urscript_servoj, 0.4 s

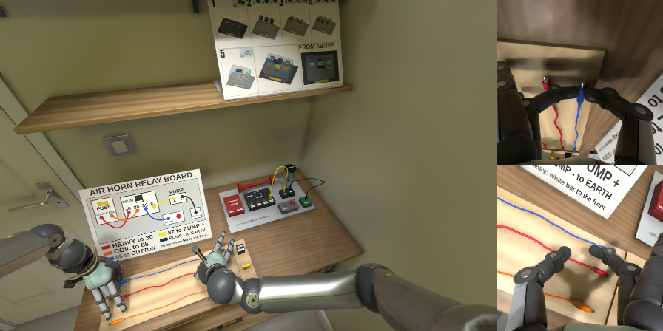R joints 33 21 -87 102 21 -65 120, 493 71 74, 66 24 -71, 57 -78 27, 23, tips 0 -22 145, 23 100 131, 0 20 146, -23 102 129. L joints 64 57 -97 79 -56 4 -61, 489 376 20, -2 -22 -98, 99 15 -5, 4, tips 0 14 128, 23 -92 138, 0 -9 131, -23 -87 141. Torso joints 905. Base. Camera 139 -13 791, 75 -14 -64, -18 -98 0
servoj([0.5708, 0.3650, -1.5229, 1.7806, 0.3582, -1.1362, 2.0895]) # right
rq_move(208) # right
set_thumb([0.000, -0.022, 0.145]) # right
set_index([0.023, 0.100, 0.131]) # right
set_middle([0.000, 0.020, 0.146]) # right
set_ring([-0.023, 0.102, 0.129]) # right
servoj([1.1249, 1.0004, -1.6983, 1.3821, -0.9698, 0.0696, -1.0622]) # left
rq_move(246) # left
set_thumb([0.000, 0.014, 0.128]) # left
set_index([0.023, -0.092, 0.138]) # left
set_middle([0.000, -0.009, 0.131]) # left
set_ring([-0.023, -0.087, 0.141]) # left
set_torso([0.905])
set_base([0.000, 0.000, 0.0000])

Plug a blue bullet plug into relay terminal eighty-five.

servoj([0.5689, 0.3719, -1.5347, 1.7793, 0.3676, -1.1272, 2.0922]) # right
rq_move(207) # right
set_index([0.023, 0.104, 0.128]) # right
servoj([1.1278, 1.0067, -1.6966, 1.3888, -0.9699, 0.0692, -1.0631]) # left
rq_move(255) # left
set_thumb([0.000, 0.011, 0.128]) # left
set_index([0.023, -0.094, 0.135]) # left
set_middle([0.000, -0.006, 0.130]) # left
set_ring([-0.023, -0.090, 0.139]) # left
set_base([0.000, 0.000, 0.0003])
